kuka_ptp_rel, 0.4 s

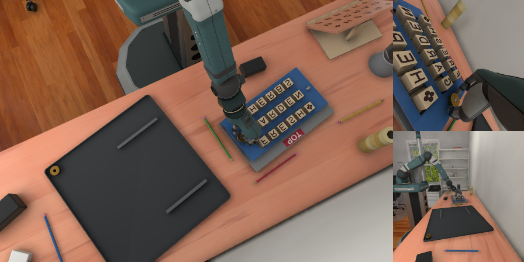R joints -98 52 98 -9 -19, -25 611 802, 19 8 -98, -39 92 0, 19, tips 15 23 123, 15 71 125, 6 44 65. Torso joints 637. Base. Camera 208 769 1849, -10 -22 -97, -90 44 0

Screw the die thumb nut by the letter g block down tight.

PTP_REL {A1 -0.04, A2 -0.06, A3 0.15, A4 -0.14, A5 -1.20}
GRIP(17.3)
SET_thumb({thumb_x 0.7, thumb_y 3.2, thumb_z 0.9})
SET_index({index_x -1.0, index_y -1.9, index_z 0.6})
SET_middle({middle_x 0.0, middle_y 0.0, middle_z 8.9})
